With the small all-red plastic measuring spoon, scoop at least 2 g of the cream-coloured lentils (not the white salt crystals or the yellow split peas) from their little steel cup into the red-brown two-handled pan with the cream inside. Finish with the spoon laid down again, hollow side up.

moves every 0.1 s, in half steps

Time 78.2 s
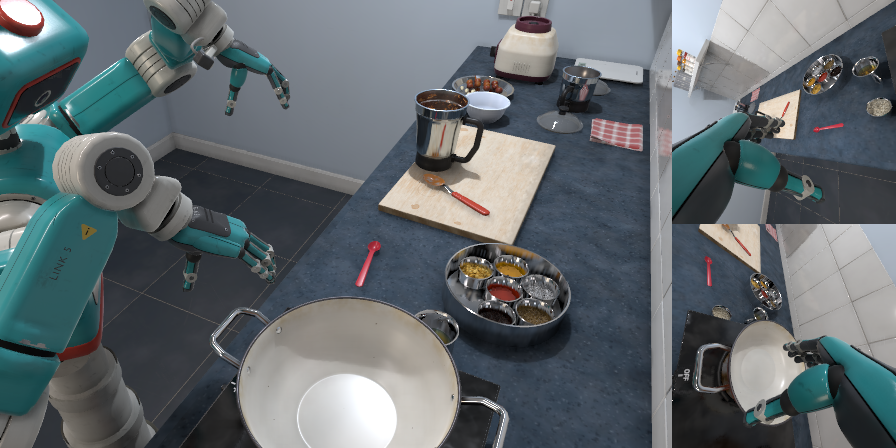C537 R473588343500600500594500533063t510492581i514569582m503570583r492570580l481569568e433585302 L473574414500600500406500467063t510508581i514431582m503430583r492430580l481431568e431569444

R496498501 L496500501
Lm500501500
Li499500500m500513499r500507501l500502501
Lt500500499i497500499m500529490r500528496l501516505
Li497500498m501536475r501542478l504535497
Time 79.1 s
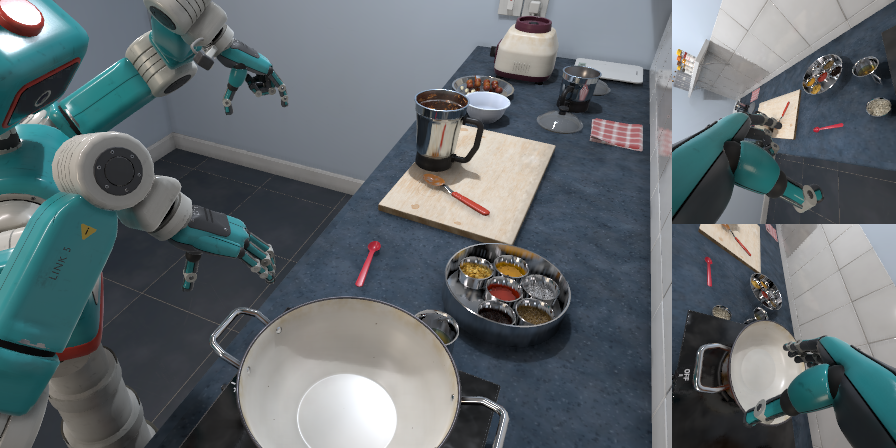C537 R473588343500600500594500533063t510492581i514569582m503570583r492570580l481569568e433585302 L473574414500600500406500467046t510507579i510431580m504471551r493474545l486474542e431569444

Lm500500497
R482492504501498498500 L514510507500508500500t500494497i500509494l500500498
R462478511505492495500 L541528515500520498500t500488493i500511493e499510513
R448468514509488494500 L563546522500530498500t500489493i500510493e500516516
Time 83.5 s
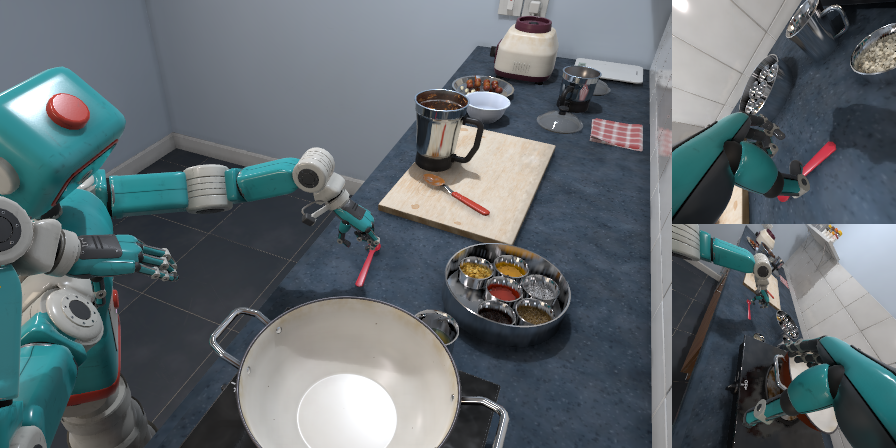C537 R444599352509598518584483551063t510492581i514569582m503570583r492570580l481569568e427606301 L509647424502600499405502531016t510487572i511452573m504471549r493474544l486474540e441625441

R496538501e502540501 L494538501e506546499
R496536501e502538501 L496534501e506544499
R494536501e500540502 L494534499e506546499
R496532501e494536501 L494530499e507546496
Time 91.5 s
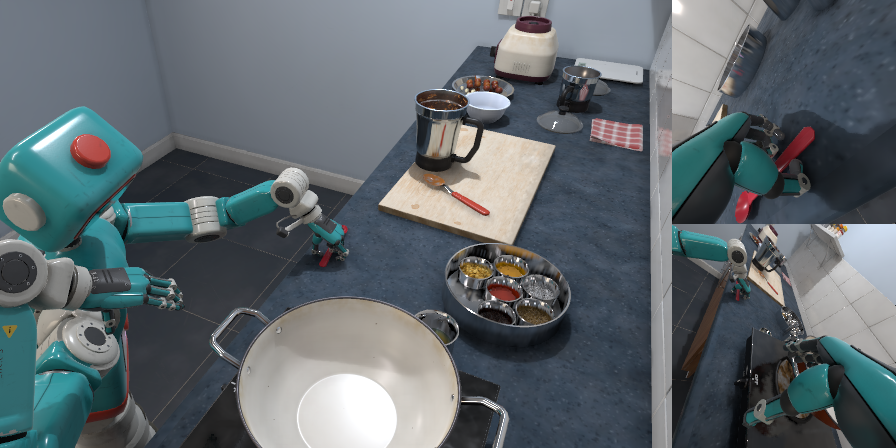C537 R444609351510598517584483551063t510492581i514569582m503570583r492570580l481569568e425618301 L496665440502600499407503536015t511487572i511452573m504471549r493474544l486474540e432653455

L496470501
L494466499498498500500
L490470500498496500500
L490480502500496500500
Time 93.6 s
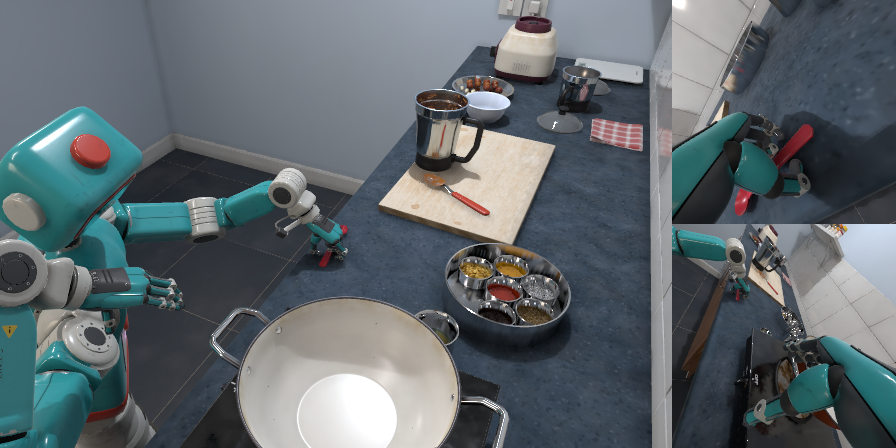C537 R444609351510598517584483551063t510492581i514569582m503570583r492570580l481569568e425618301 L496665440503600499406503533015t511487571i511451573m504471549r493474544l486474540e431654455

Lt500500501
hold
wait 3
Lt500499500i500501500
Lt500495500i500505500
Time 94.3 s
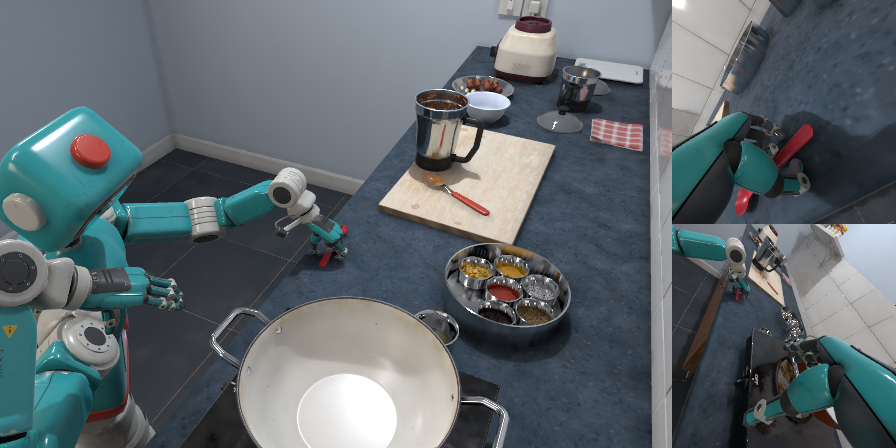C537 R444609351510598517584483551063t510492581i514569582m503570583r492570580l481569568e425618301 L496665440503600499406503533014t511486572i511452573m504471549r493474544l486474540e431654455

hold
Li500505500
Lt500498500i500505500
hold
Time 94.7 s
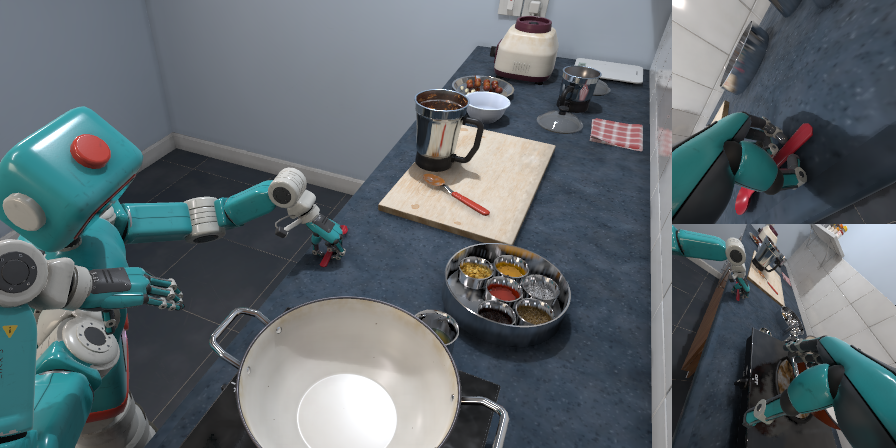C537 R444609351510598517584483551063t510492581i514569582m503570583r492570580l481569568e425618301 L496665440503600499406503533007t511482572i511458573m504472549r493474544l486474540e431654455

L498500500t500502500i500501500
L496502501t501498499i501504498r500500499
L496502501t501494498i502507497m500500498r500500498l501500498
Li501507497
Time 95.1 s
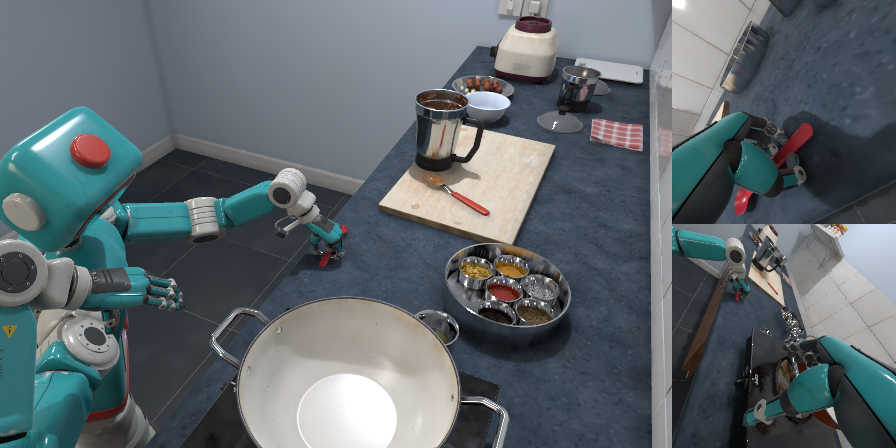C537 R444609351510598517584483551063t510492581i514569582m503570583r492570580l481569568e425618301 L496665440503600499406503533004t511481571i513461572m504471548r493474543l486474539e431654455

Lr500500498
Li500504499m500500498r500500498l500500498
hold
Lm500500498r500500498
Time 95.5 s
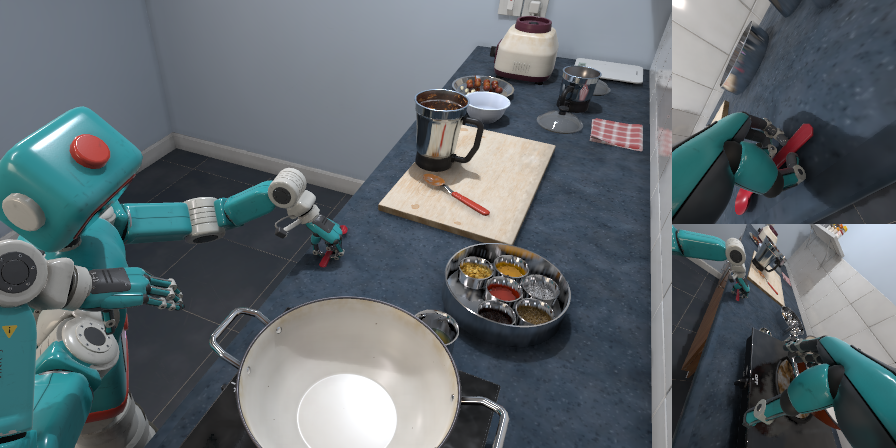C537 R444609351510598517584483551063t510492581i514569582m503570583r492570580l481569568e425618301 L496665440503600499406503533004t511480572i512461573m504471545r493474541l486474536e431654455

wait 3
Li501505498m500499499r500499499l500499499
hold
hold
L498490499500502500500
L497480497500506500500
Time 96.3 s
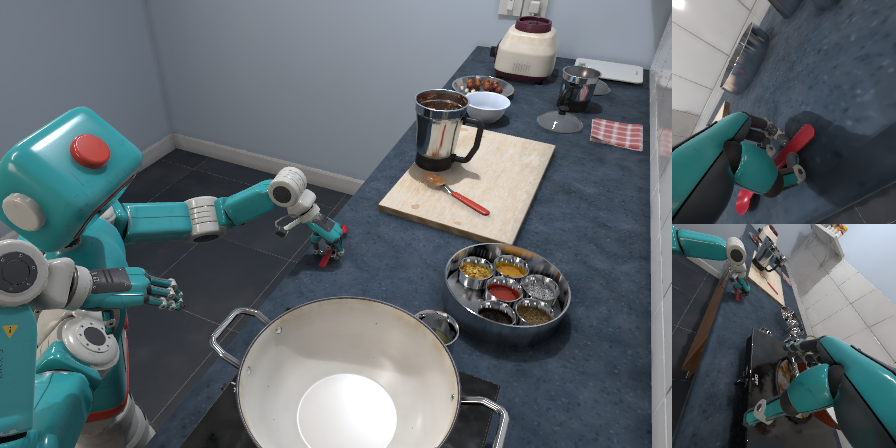C537 R444609352510598517584483551063t510492581i514569582m503570583r492570580l481569568e425618301 L496664440503600499406503534004t511480572i512461573m504471544r493473539l486473535e431653455

L495478487498518500500
L493482479498532500500t501493497i501506497m500500499r500499499
L493484473498538500500
L493488473498540500500m500500499l500499499
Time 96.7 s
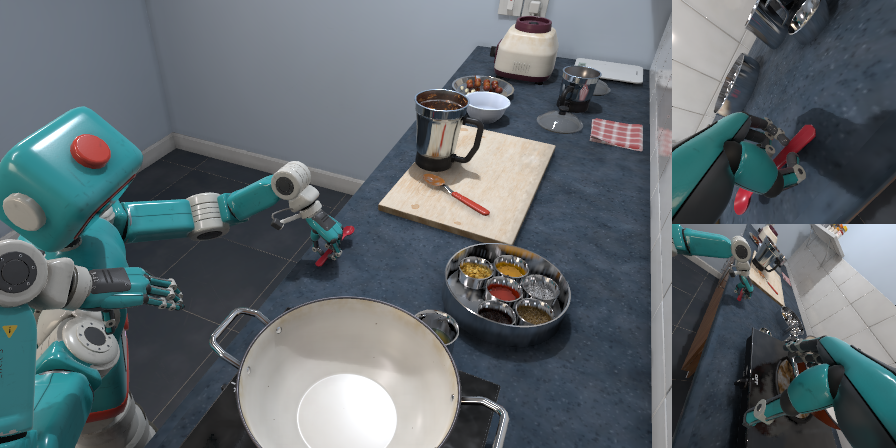C537 R444609351510598517584483551063t510492581i514569582m503570583r492570580l481569568e425618301 L495661435502600497416503554004t511480572i512461573m504471543r493472538l486473535e434650454

L493490473498540500500
L492492473499538502500
L492494473499538502500
L490496476498540500500
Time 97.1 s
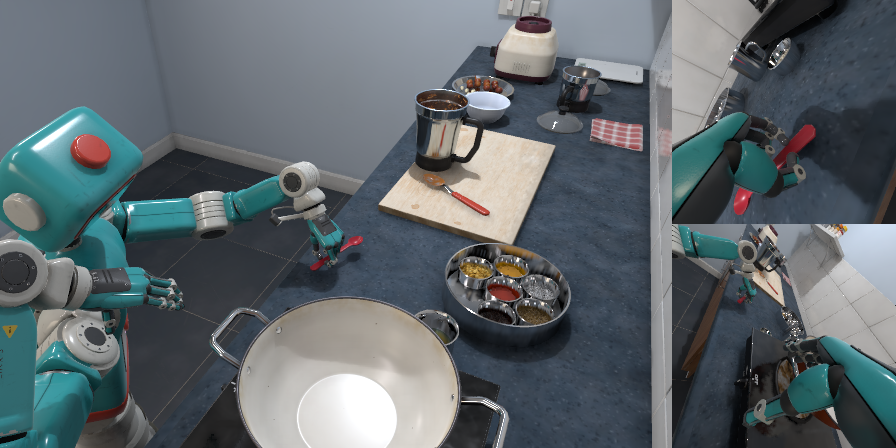C537 R444609351510598517584483551063t510492581i514569582m503570583r492570580l481569568e425618301 L494659429499600496435502576004t511480572i512461573m504471542r493472538l485472534e437647451

L490498474498540500500
L488498474499538502500
L486500475499538502500e513480485
L484502475499540502500e511480485
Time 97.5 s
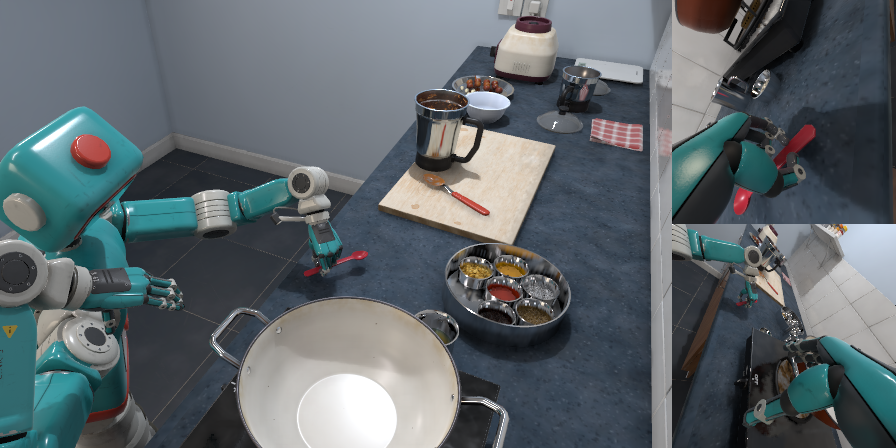C537 R444609351510598517584483551063t510492581i514569582m503570583r492570580l481569568e425618301 L492660424497600496459503591004t511480572i512461573m504471542r493472538l485472534e439644448

L484502477498540500500e512480483
L484502475498540500500e512480481
L482504476500538502500e511482479
L480506476500538502500e511484477
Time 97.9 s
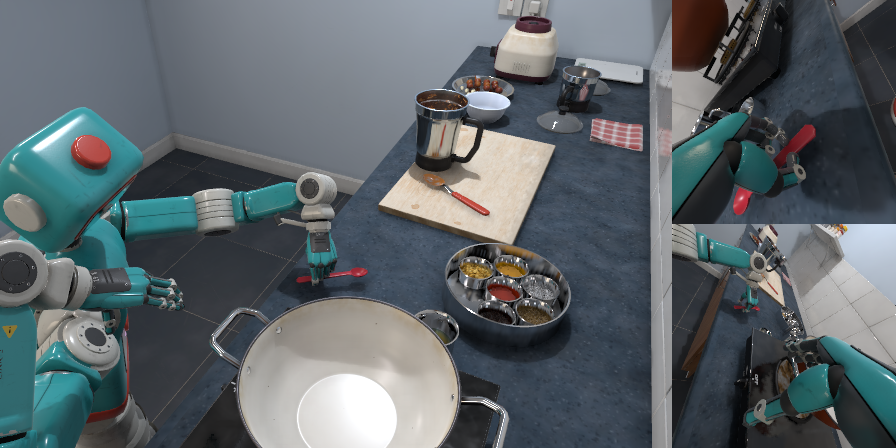C537 R444609351510598517584483551063t510492581i514569582m503570583r492570580l481569568e425618301 L489661419494600497487503599004t511480572i512461573m504471542r493472538l485472534e441641444

L480510478500538502500e510484475
L483514479499534502500e508488473
L487520487500520502500
L493520496
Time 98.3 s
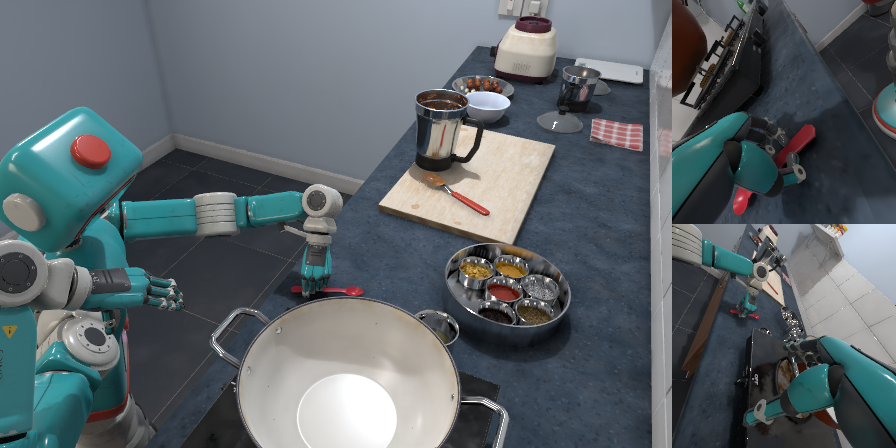C537 R444609351510598517584483551063t510492581i514569582m503570583r492570580l481569568e425618301 L487664415492600498506502600004t511480572i512461573m504471542r493472538l485472534e443639440

L494514501
hold
Lt500495498i500505498
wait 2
L496498501
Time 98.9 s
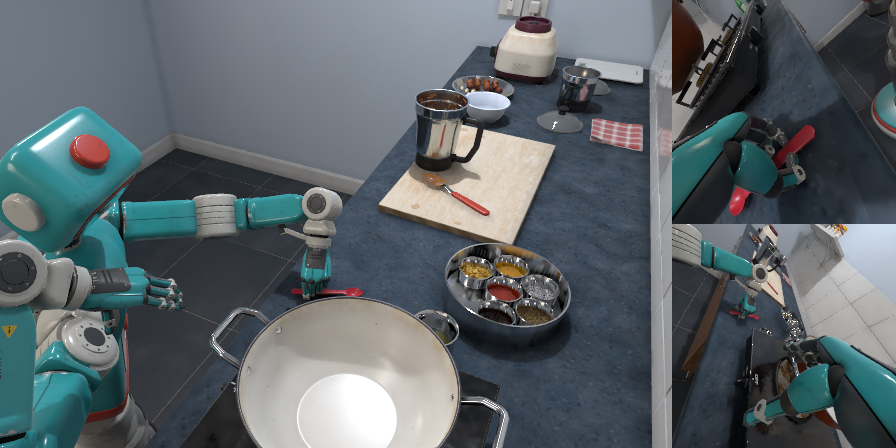C537 R444609351510598517584483551063t510492581i514569582m503570583r492570580l481569568e425617301 L487665415492600498506502600004t511480571i512461572m504471542r493472538l485472534e443640440

hold
hold
L494500501t501493498i501506497
Lt501494498i501506498
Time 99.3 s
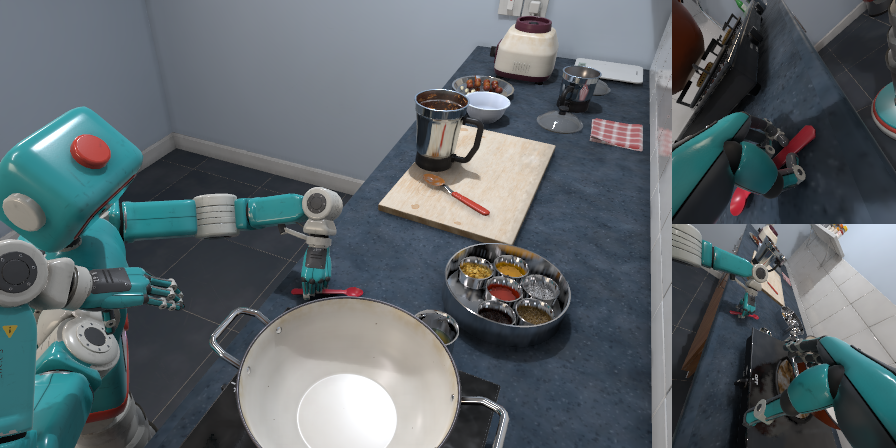C537 R444609351510598517584483551063t510492581i514569582m503570583r492570580l481569568e425617301 L487665415492600498506502600004t511480572i512461573m504471542r493472538l485472534e443640440

Lt500497499i500503499
Lt500501500i500499500
Lt500503500i500497500
Lt499505500i499495500
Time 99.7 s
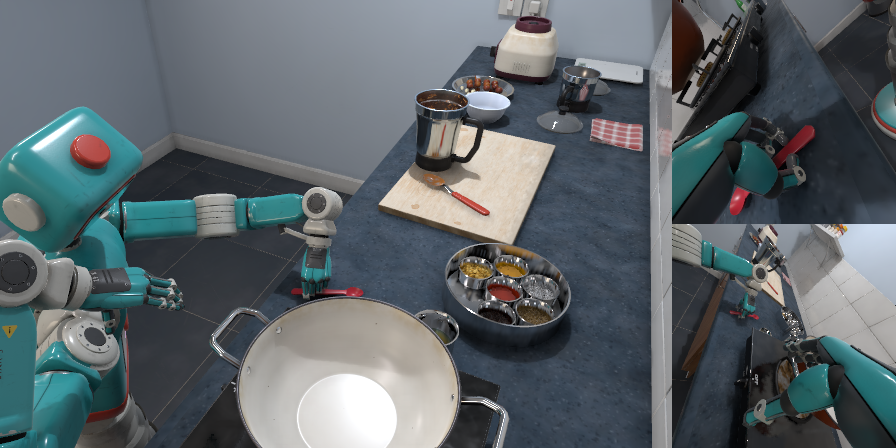C537 R444609351510598517584483551063t510492581i514569582m503570583r492570580l481569568e425617301 L487665415492600498506502600006t511481571i512460573m504471542r493472538l485472534e443640440

Lt499508501i498490500m500500502r500500501l500500501
Lt500504500i499493500m500500504l500501503
Lt500502500m500501505r500501504l500501502
Lm500500504
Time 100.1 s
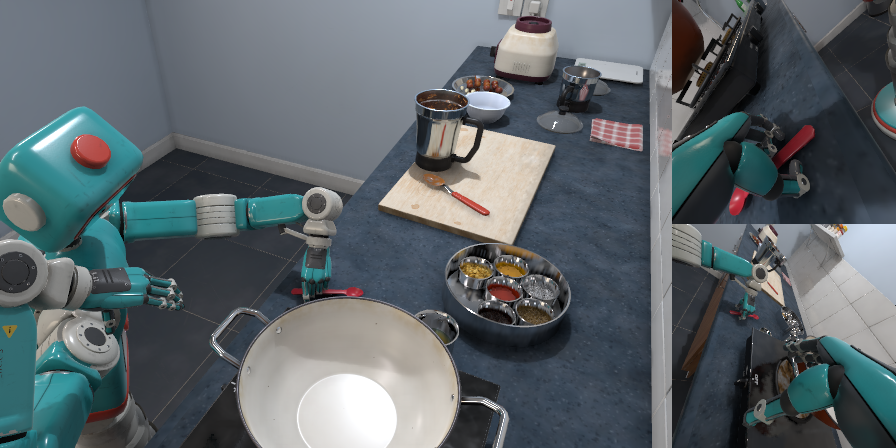C537 R444609351510598517584483551063t510492581i514569582m503570583r492570580l481569568e425618301 L487665415492600498506502600016t510487572i511452573m504471547r493473540l485473537e443640440

L496488499m500500503r500500502l501501502
L496476499r500500502
L488464503l501501502
L477460506500500498500l500500501e495490524
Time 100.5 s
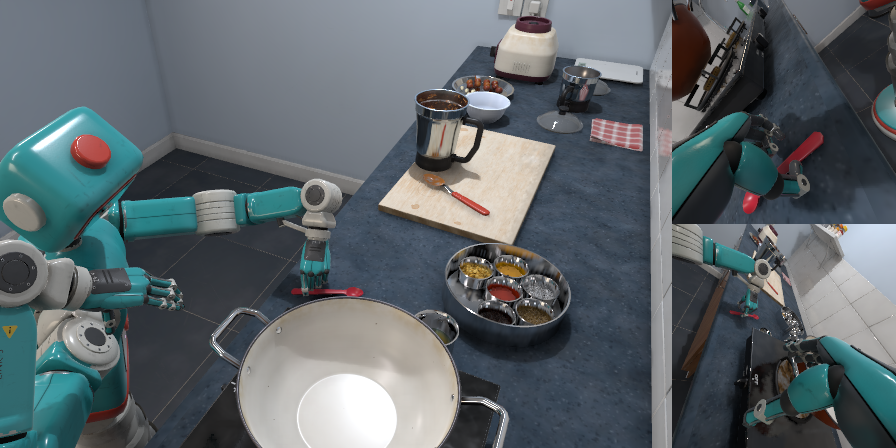C537 R444609351510598517584483551063t510492581i514569582m503570583r492570580l481569568e425618301 L487661415492600498506502600016t510487572i511452573m504471549r494473543l486474538e443638440

L468466505l500500501e488496536
L465476506e486500536
L472486505e491502523
L484494502e496500509
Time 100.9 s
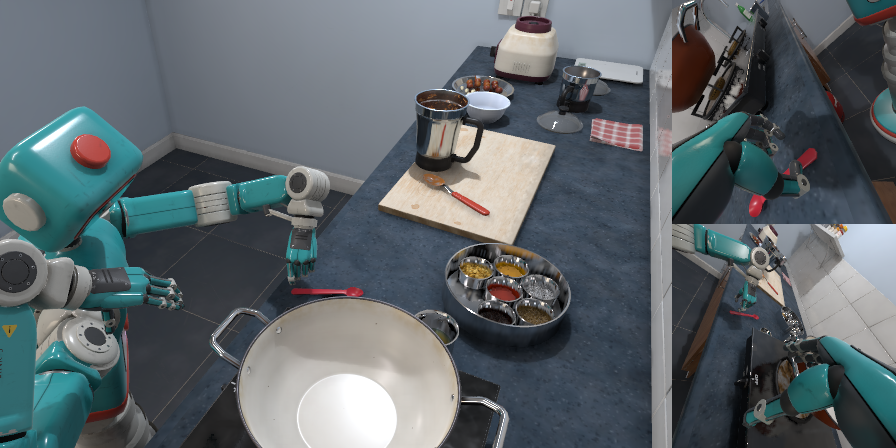C537 R444609352510598517584483551063t510492581i514569582m503570583r492570580l481569568e425618301 L481655416493600498506502600016t510487572i511452573m504471549r494473543l486474539e440638448

hold
hold
L496500501
R496498501 L496498501
R496492501e500492500 L496492501e502494491
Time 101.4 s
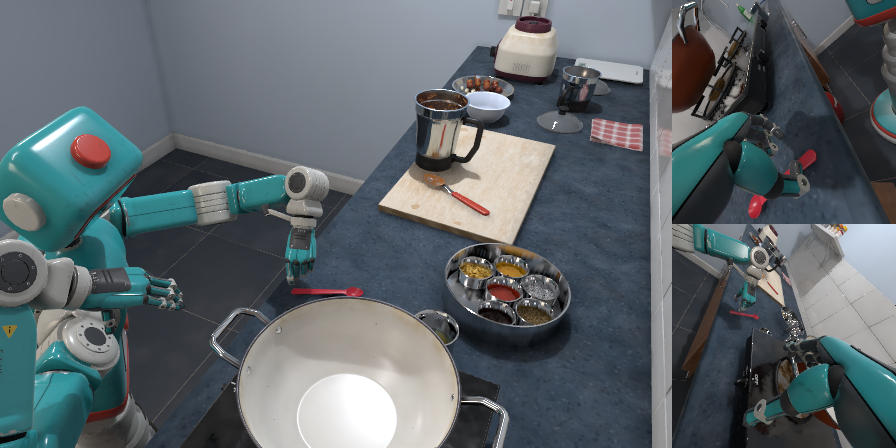C537 R444609351510598517584483551063t510492581i514569582m503570583r492570580l481569568e425618301 L481655416493600498506502600016t510487572i511452573m504471549r494473543l486474539e440638448

R496482501e496482499 L496480501e503486487
R496470501e496470499 L496470501e501474485
R496460501e494460499 L496460499e501462485
R496452501e489452498 L496452501e501454485
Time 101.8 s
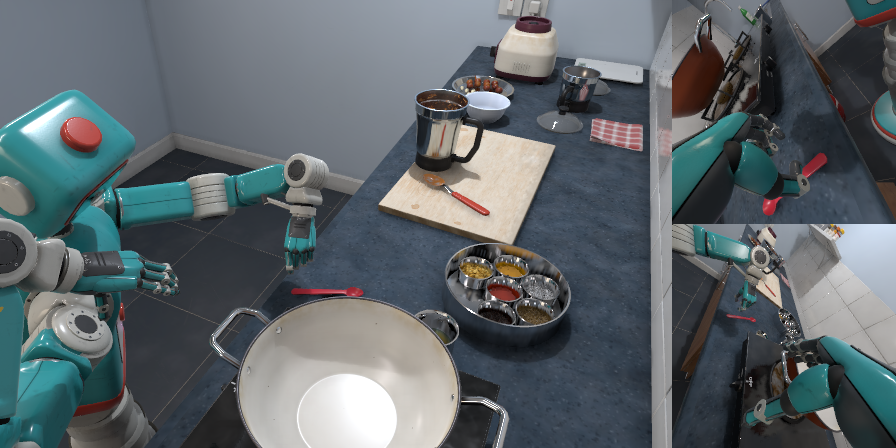C537 R444602351510598517584483551063t510492581i514569582m503570583r492570580l481569568e424611301 L481648416493600498506502600016t510487572i511452573m504471549r494473543l486474539e440633446

R496444501e484446500 L496444501e502450483
R496448501e488450501 L494448501e501452485
R497456503e494456499 L496456501e499456488
R499460502e496460499 L496462501e500458490
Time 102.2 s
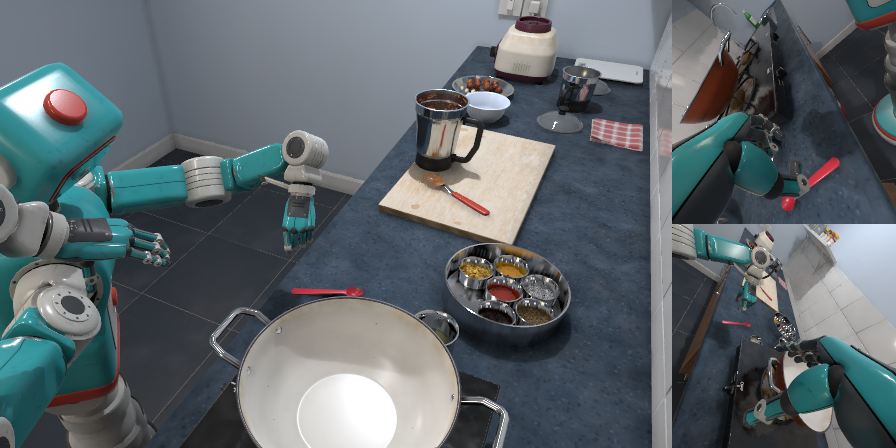C537 R444592351510598517584483551063t510492581i514569582m503570583r492570580l481569568e421601301 L481638416493600498506503600016t510487572i511452573m504471549r494473543l486474539e440624444

R498462500e496462499 L496462501e500458490
R496462501e498462499 L496462501e500458490
R496462501e498462499 L496462501e500458490
R496462501e498462499 L494462501e500458490
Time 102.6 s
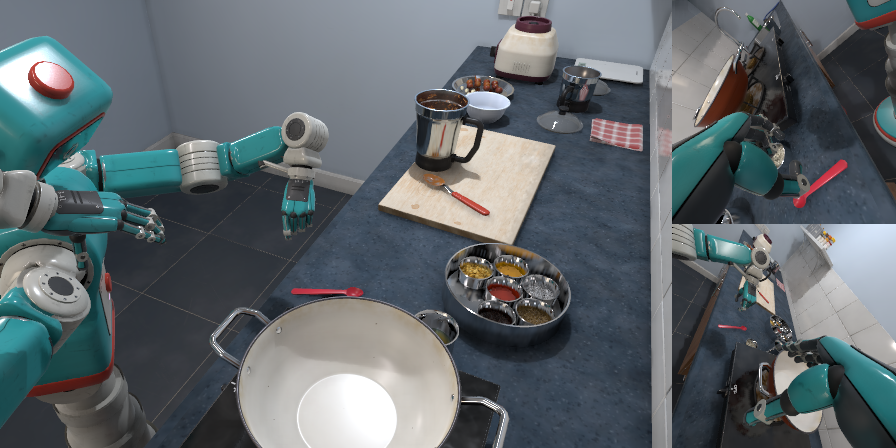C537 R444584351510598517584483551063t510492581i514569582m503570583r492570580l481569568e419593301 L481630416493600498506502600016t510487572i511452573m504471549r494473543l486474539e440615442

R497460503e496458499 L494458501e500456490
R497458503e496458499 L496460501e500454490
R496460501e498460499 L496462501e500456490
R498460500e498460499 L496460501e500456490
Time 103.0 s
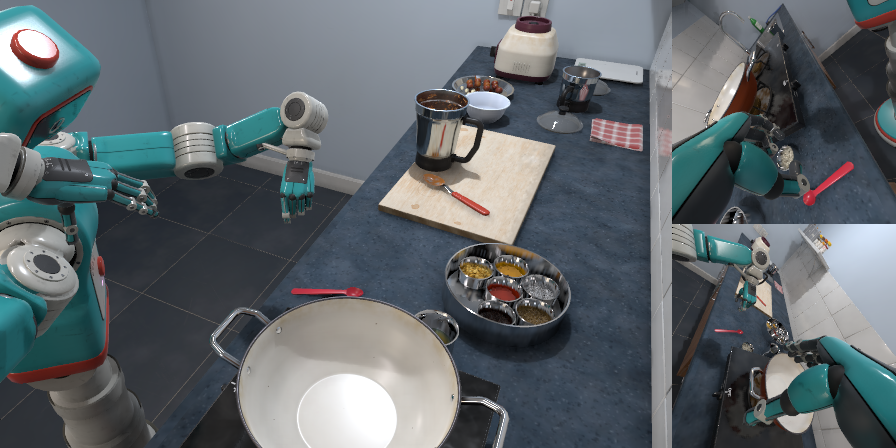C537 R444575351510598517584483551063t510492581i514569582m503570583r492570580l481569568e418584301 L481621416493600498506503600016t510487572i511452573m504471549r494473543l486474539e439606441

R498462500e498460499 L494462499e500456490
R497458503e498456499 L494458501e500454490
R497456503e498454499 L494456501e500450490
R497454503e496454499 L496456501e500448490
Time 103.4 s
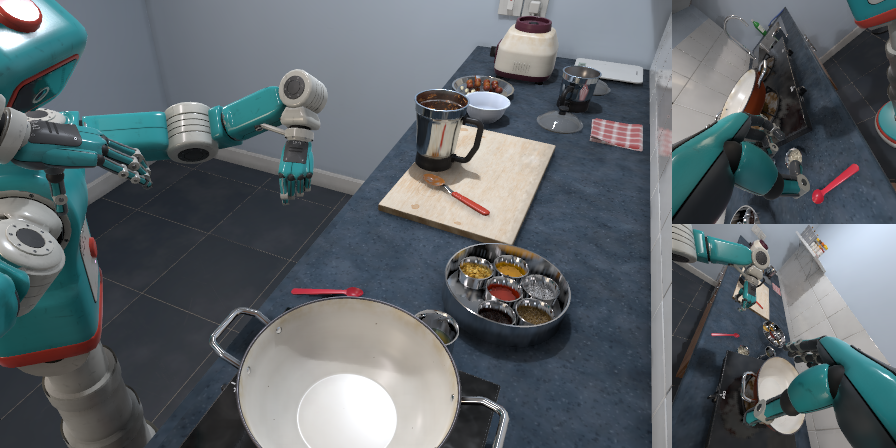C537 R444567351510598518584483551063t510492581i514569582m503570583r492570580l481569568e417575300 L481612416493600498506503600016t510487572i511452573m504471549r494473543l486474539e439597439

R496458501e498458499 L496458501e500452490
R498458500e498458499 L494458501e500452490
R498462500e501460498 L494462501e500454490
R497470503e507468496 L496470501e500460490
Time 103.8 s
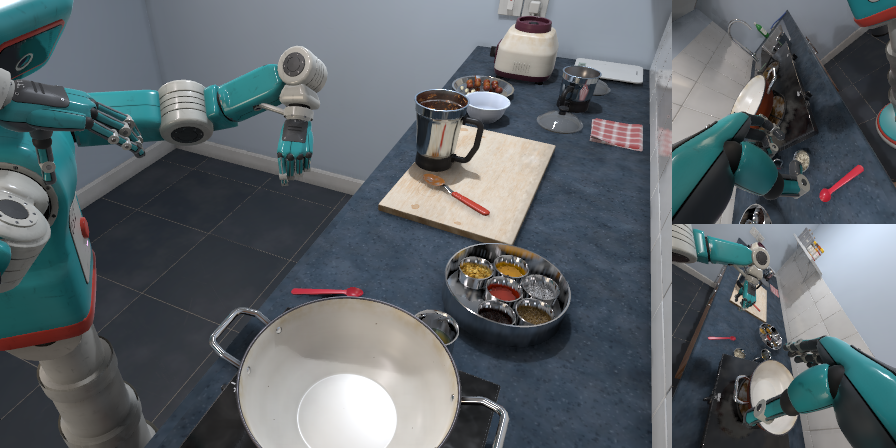C537 R444558351510598517584483551063t510492581i514569582m503570583r492570580l481569568e416566300 L481604416493600498506503600016t510487572i511452573m504471549r494473543l486474539e438588438

R497480503e506478499 L496482501e500474492
Re500490500
hold
hold
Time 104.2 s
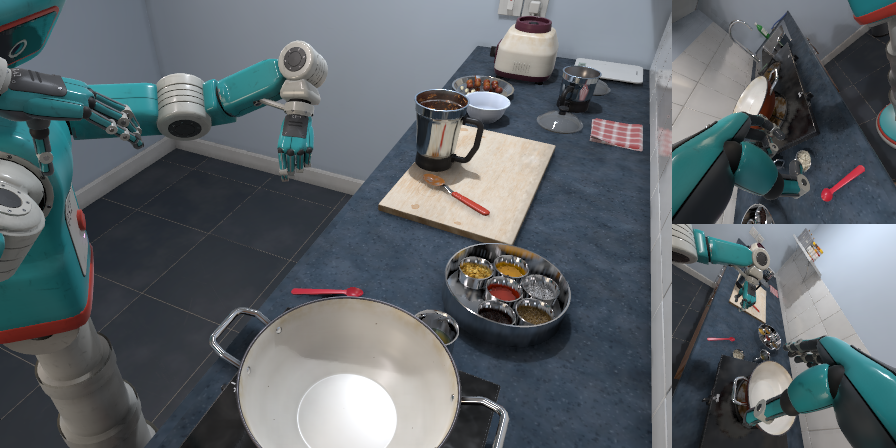C537 R444557351510598517584483551063t510492581i514569582m503570583r492570580l481569568e417563300 L481603416493600498506502600016t510487572i511452573m504471549r494473543l486474539e438585437

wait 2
Ri499500500m500496500r500499500
Ri498500500m500478496r500487500l500495503
Rt500500499i497500499m501464482r501466491l502476504
Rt500499498i497500498m501467471r502459472l505460491
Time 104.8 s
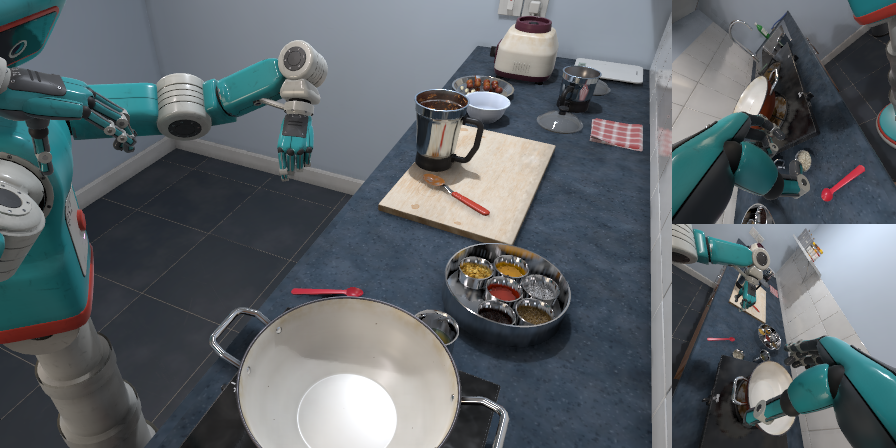C537 R444557351510598517584483551056t510493581i512569582m504547578r492554580l482560571e417563300 L481603416493600498506502600016t510487572i511452573m504471549r494473543l486474539e438585437

Rm500482475r501473465l504465473
Rt500499499m500495485r501491474l504482470
Rm501498493l501497482
Rr500500497
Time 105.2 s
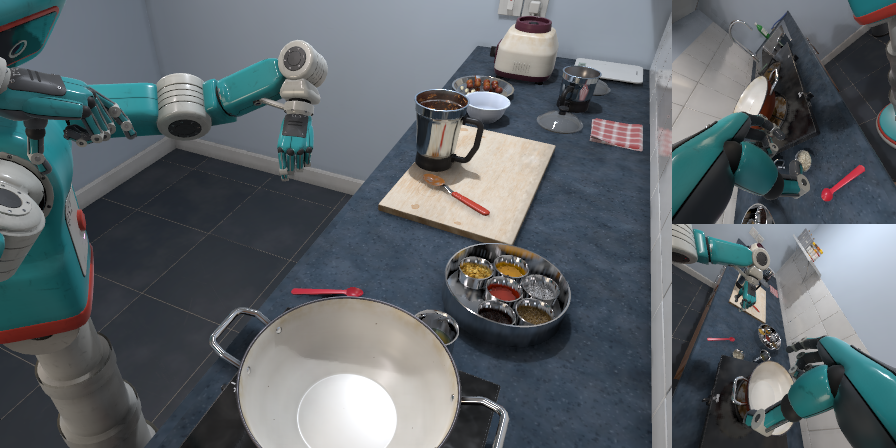C537 R444557351510598517584483551048t510492580i510569580m504530551r493527545l486525543e417563300 L481603416493600498506502600016t510487572i511452573m504471549r494473543l486474539e438585437

R499502502500498498500t500502499i500497498m500499498l500501497 L492500502500498500500
R509514504502486493500t500510495i500488493m500500499 L483504508500488500500
R519530510504474489500t500512493l500500498 L473510517500476498500e477546542
R524538513503466487500t500510494i500490495 L468514522500472498500e469548553
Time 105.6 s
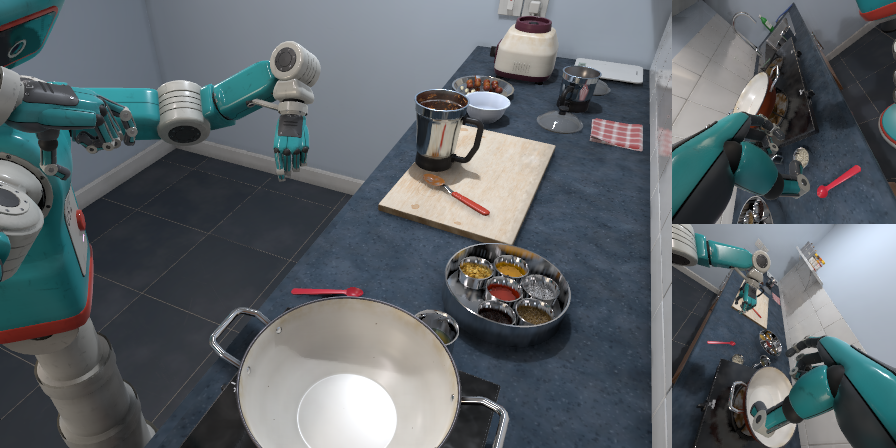C537 R446559352511597519580480556036t510498577i510560576m504529549r493527544l486526540e423569299 L479604417493600498500502600016t510487572i511452573m504471549r494473543l486474539e436590442

R525542517505464486500t500509496i500491498 L466516522500472498500e465540552
R525544519505464486500t500508498i500495499 L466516522500470500500e464532548
R525544519505466488500t501507499i501495500 L466514521502470500500e462524546
R523548519506466490500t500504500e534582539 L466514521501470498500
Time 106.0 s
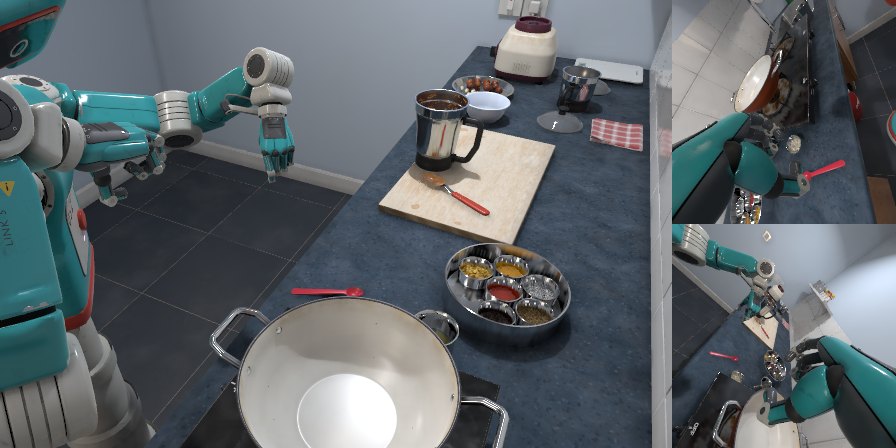C537 R452568355515595526561471574020t510510572i510551573m504529549r493527544l486526539e443587308 L473607422495600497479502598016t510487572i511452573m504471549r494473543l486474539e428598453

R524552521506464490500t500501500e507576529 L466514521501470498500
R524556523504464491500i500499500e493574524 L468514520500470498500
R525562529504464491500t501501500e490572529 L470514520500472500500
R526570533504466491500 L470514522502472500500
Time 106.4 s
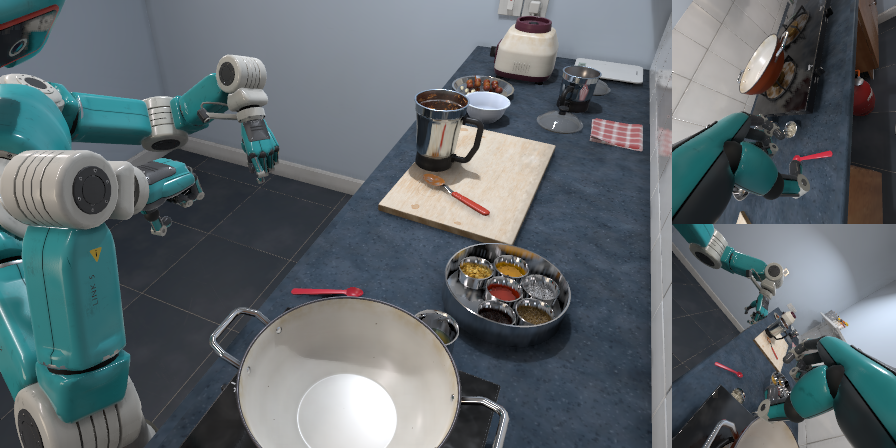C537 R459582361513593534535463586017t510512572i511549573m504529549r493527544l486526539e443603314 L466611426497600497456502590016t510487572i511452573m504471549r494473543l486474539e419603459

R525574537502468493500t500501500 L470516522502470500500
R520576540501474494500 L468514520501470498500
R517578543501478494500 L468514520501470498500
R511578545501486494500 L468514522502470500500
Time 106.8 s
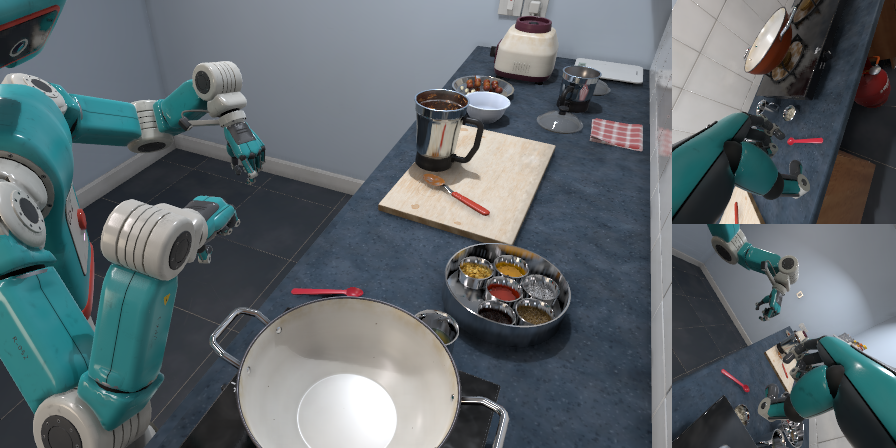C537 R464598369509592538515461591016t511513572i511549573m504529549r493527544l486526539e438617322 L461614431499600498437501578016t510487572i511452573m504471549r494473543l486474539e410607464

R507576548499494494500 L470514522502470500500
R497570556493498496500 L470516520502472500500
R489564564489500498500 L470516520502472500500
R482558572487502499500e496524542 L470514520502470500500
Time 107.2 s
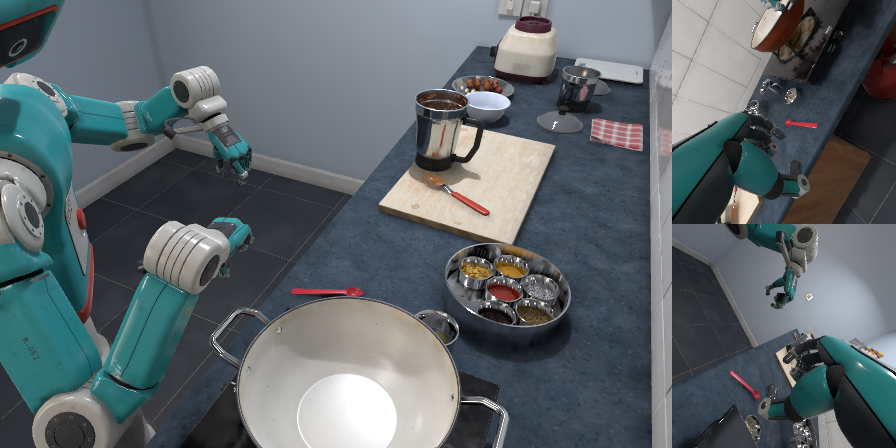C537 R464614381511593534511464593016t510513572i511549573m504529549r493527544l486526539e433624328 L455618435500600499422500563016t510487572i511452573m504471549r494473543l486474539e400608467

R481556576484502500500e499522549 L471514517502472500500
R486560577482502500500e502518553 L480508511500482500500
R491568574482502500500 L493502504500494500500
R509574564482500500500
